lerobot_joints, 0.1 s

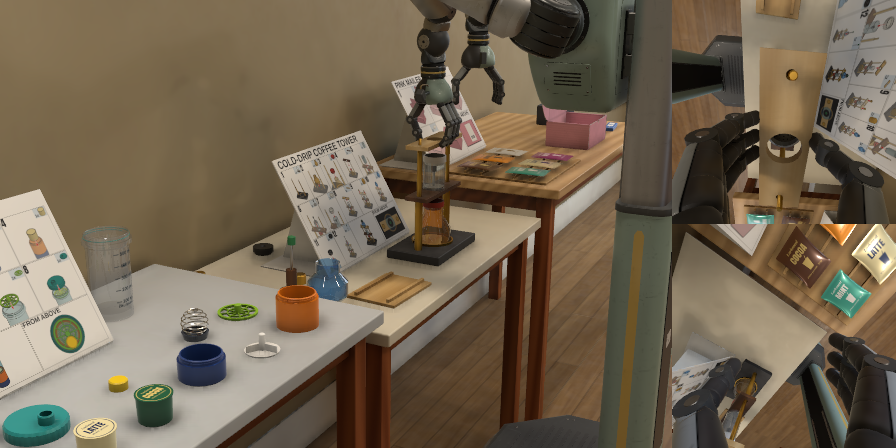R joints 134 65 -135 114 -79 14 -84, 450 -397 330, -1 0 -100, -79 -62 0, 100, tips 0 -59 145, 23 58 147, 0 58 147, -23 57 147. L joints 114 7 -113 112 -62 16 14, 410 -15 289, -2 0 -100, 100 -1 -2, 53, tips 0 37 145, 23 -34 147, 0 -34 147, -23 -34 147. Torso joints 792. Base. Camera -481 2008 732, 48 -83 -29, -87 -50 -1
{"right_j1.pos": 133.6, "right_j2.pos": 65.0, "right_j3.pos": -135.1, "right_j4.pos": 114.4, "right_j5.pos": -79.2, "right_j6.pos": 13.8, "right_j7.pos": -84.5, "right_grip.pos": 79, "right_thumb_x.pos": 0.0, "right_thumb_y.pos": -59.4, "right_thumb_z.pos": 145.2, "right_index_x.pos": 23.0, "right_index_y.pos": 58.1, "right_index_z.pos": 146.9, "right_middle_x.pos": 0.0, "right_middle_y.pos": 58.0, "right_middle_z.pos": 147.2, "right_ring_x.pos": -23.0, "right_ring_y.pos": 57.3, "right_ring_z.pos": 147.0, "left_j1.pos": 114.0, "left_j2.pos": 6.6, "left_j3.pos": -113.5, "left_j4.pos": 112.4, "left_j5.pos": -62.1, "left_j6.pos": 15.8, "left_j7.pos": 14.1, "left_grip.pos": 42, "left_thumb_x.pos": 0.0, "left_thumb_y.pos": 36.8, "left_thumb_z.pos": 144.8, "left_index_x.pos": 23.0, "left_index_y.pos": -33.5, "left_index_z.pos": 146.5, "left_middle_x.pos": 0.0, "left_middle_y.pos": -33.6, "left_middle_z.pos": 146.6, "left_ring_x.pos": -23.0, "left_ring_y.pos": -33.6, "left_ring_z.pos": 146.6, "t1.pos": 791.9, "forward.pos": 0.0, "left.pos": 0.0, "turn_left.pos": 0.0}

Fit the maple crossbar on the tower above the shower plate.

{"right_j1.pos": 133.6, "right_j2.pos": 65.0, "right_j3.pos": -135.1, "right_j4.pos": 114.4, "right_j5.pos": -79.2, "right_j6.pos": 13.8, "right_j7.pos": -84.5, "right_grip.pos": 80, "right_thumb_x.pos": 0.0, "right_thumb_y.pos": -59.4, "right_thumb_z.pos": 145.2, "right_index_x.pos": 23.0, "right_index_y.pos": 57.5, "right_index_z.pos": 146.8, "right_middle_x.pos": 0.0, "right_middle_y.pos": 58.4, "right_middle_z.pos": 147.1, "right_ring_x.pos": -23.0, "right_ring_y.pos": 57.6, "right_ring_z.pos": 147.0, "left_j1.pos": 113.8, "left_j2.pos": 6.5, "left_j3.pos": -113.6, "left_j4.pos": 112.3, "left_j5.pos": -62.0, "left_j6.pos": 15.6, "left_j7.pos": 14.1, "left_grip.pos": 30, "left_thumb_x.pos": 0.0, "left_thumb_y.pos": 18.0, "left_thumb_z.pos": 141.0, "left_index_x.pos": 23.0, "left_index_y.pos": -22.8, "left_index_z.pos": 144.6, "left_middle_x.pos": 0.0, "left_middle_y.pos": -22.8, "left_middle_z.pos": 144.7, "left_ring_x.pos": -23.0, "left_ring_y.pos": -23.0, "left_ring_z.pos": 144.7, "t1.pos": 791.9, "forward.pos": 0.1, "left.pos": 0.0, "turn_left.pos": 0.0}
